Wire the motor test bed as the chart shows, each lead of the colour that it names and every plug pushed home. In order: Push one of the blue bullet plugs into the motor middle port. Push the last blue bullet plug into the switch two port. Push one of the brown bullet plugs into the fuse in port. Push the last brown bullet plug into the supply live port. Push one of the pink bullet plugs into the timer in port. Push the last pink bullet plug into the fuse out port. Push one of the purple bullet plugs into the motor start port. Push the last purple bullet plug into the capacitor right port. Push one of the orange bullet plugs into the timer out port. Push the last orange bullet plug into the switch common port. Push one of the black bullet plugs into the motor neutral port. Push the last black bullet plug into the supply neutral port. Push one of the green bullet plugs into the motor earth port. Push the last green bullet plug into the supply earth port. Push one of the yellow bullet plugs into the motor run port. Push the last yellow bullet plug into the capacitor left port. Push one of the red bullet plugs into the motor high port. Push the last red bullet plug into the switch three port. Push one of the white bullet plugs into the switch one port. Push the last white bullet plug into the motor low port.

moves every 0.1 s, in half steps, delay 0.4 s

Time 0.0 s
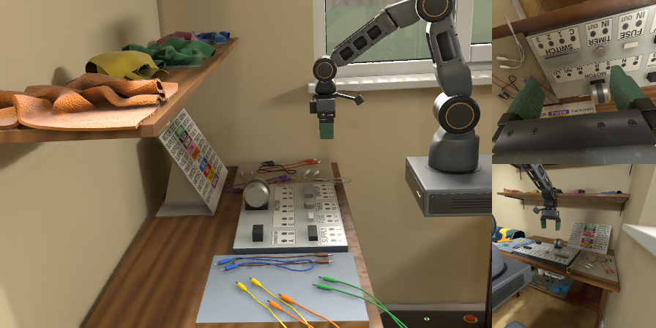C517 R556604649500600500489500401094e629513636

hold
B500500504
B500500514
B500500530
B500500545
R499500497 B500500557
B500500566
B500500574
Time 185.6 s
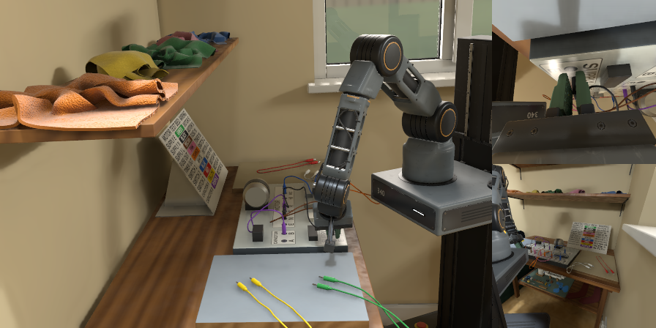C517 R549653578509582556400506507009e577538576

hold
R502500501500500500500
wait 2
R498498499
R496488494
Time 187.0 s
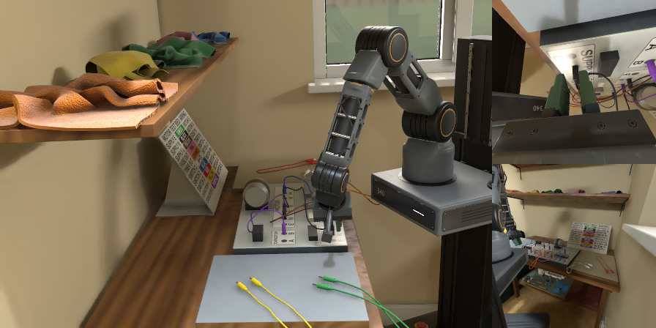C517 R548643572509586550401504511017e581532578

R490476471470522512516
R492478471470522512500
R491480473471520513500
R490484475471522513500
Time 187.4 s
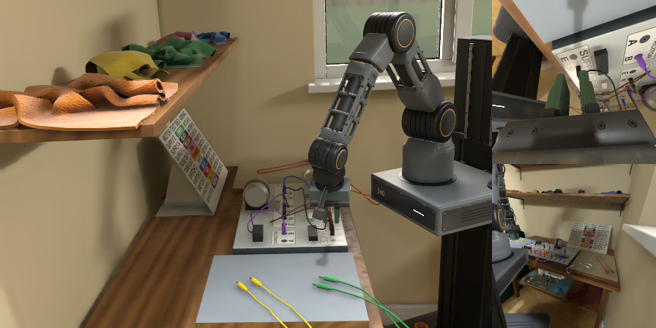C517 R546635564507595530403500524017e587525585

R490488475471522513500
R490494475471522513500
R491498473471522513500
R491502473471524513500
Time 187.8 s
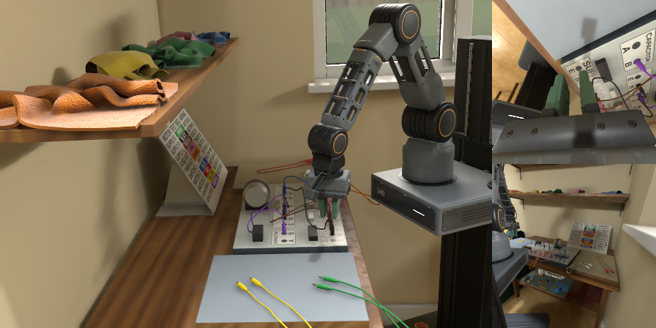C517 R544631558501600508408498539017e591521590

R490504475473524514500
R489506477474526516500
R492506476476526517500
R492508476479528516500
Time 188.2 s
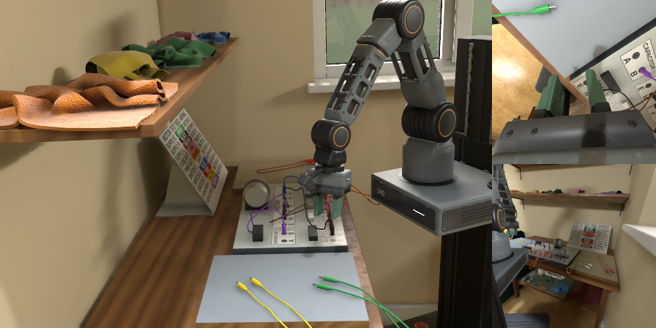C517 R542629553491599488416499554033e594519593

R492510476481530515500
R491512478485530517500
R493512479487532518500
R495512479491534518500
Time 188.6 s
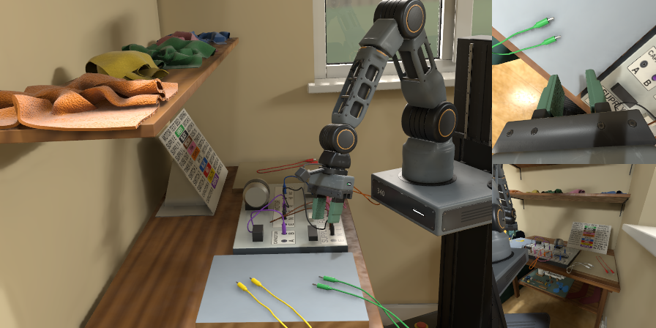C517 R540630548477593473427502568033e595518593

R495510479494534517500
R494510481496534516500
R495510482496534516500
R497510483496534516500
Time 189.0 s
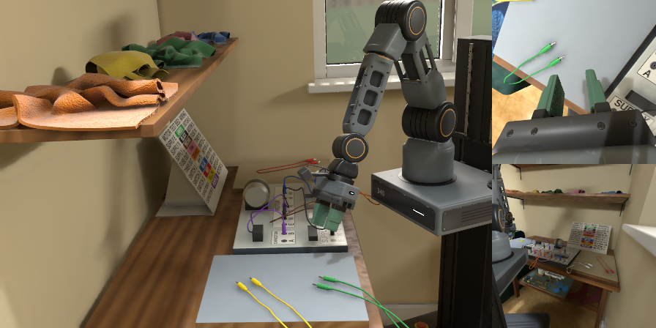C517 R538633543460586469444503582033e594520589

R500510482496536516500
R498508481499536515500
R500508482502536514500
R501508485502536514500
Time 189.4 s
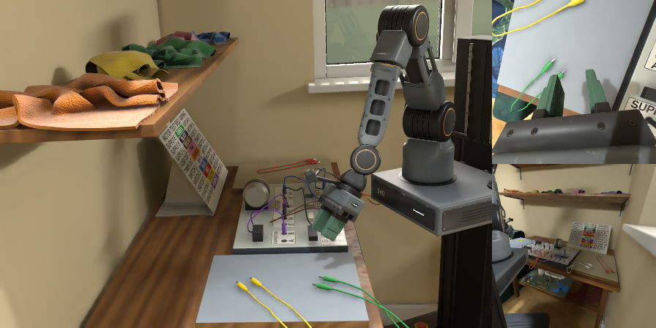C517 R537635539443579478465501594033e594523582

R503508486502536514500
R504508484502536514500
R505508485502536514500
R505510485502536514500
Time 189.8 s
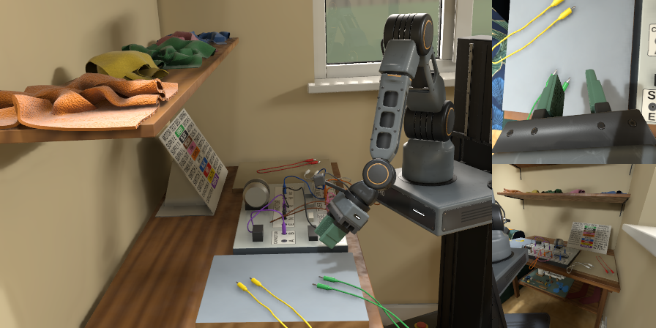C517 R536637535431572494491499600033e595528573

R505510485503536513500
R507512486503536513500
R509516487503534513500
R508528488504530511500
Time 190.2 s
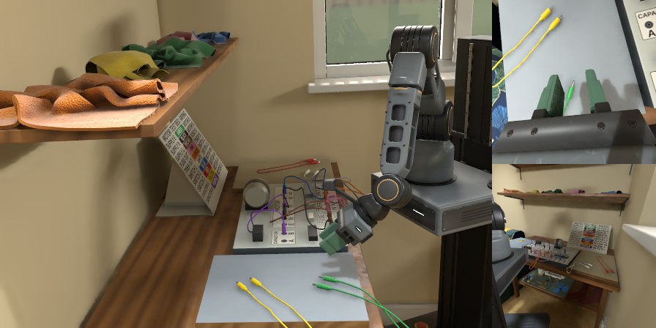C517 R537638532425565514517498599033e596534564

R504538491503526508500
R502540496
R500532500499506502500
R499518502
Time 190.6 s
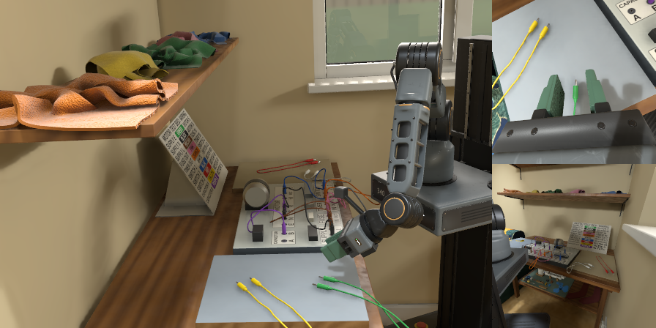C517 R539641529426558535542499591033e596543555

R499508502500500500500
hold
hold
R499510497500498500483
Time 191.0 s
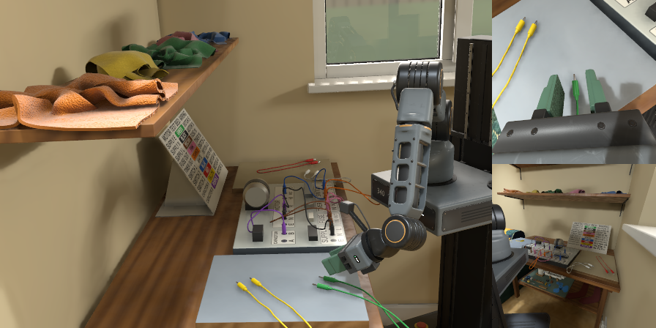C517 R539648528429555544553500585033e595552550

R496520494
R498524495500498500500
R498520499
R500514500
